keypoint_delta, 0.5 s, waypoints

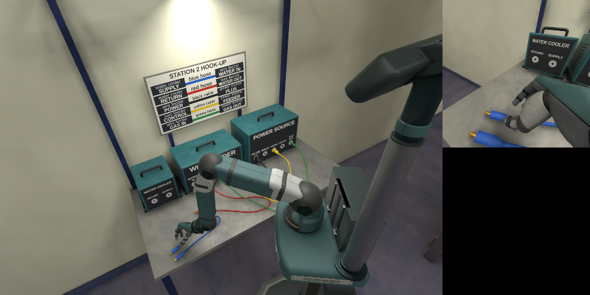R -323 1077 690, -46 83 -32, -59 -2 80, 15, tips 15 26 124, 16 68 125, 7 43 74. Base. Camera 1977, -6 59 80, 100 10 0

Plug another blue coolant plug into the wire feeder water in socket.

R494547488485488491481486499t500499500i500501500m499500500 B500500500
